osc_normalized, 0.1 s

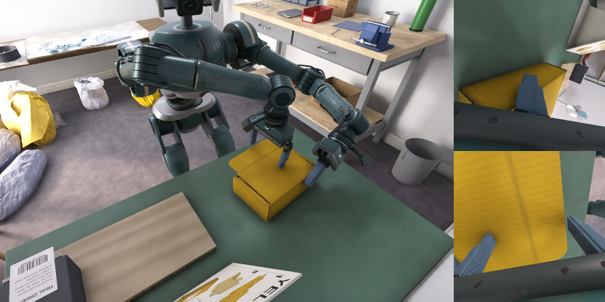R 491 7 87, -9 -1 -100, -99 -13 9, 109. L 629 49 56, 12 -79 -60, 4 -60 80, 0. Base. Camera 890 -380 580, -63 39 -67, 54 84 -1

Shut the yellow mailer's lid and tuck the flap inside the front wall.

[0.007, 0.000, -0.022, 0.000, -0.053, 0.001, -0.99, 0.000, 0.000, 0.000, 0.000, 0.000, 0.000, 1.00, 0.000, 0.000, 0.000]
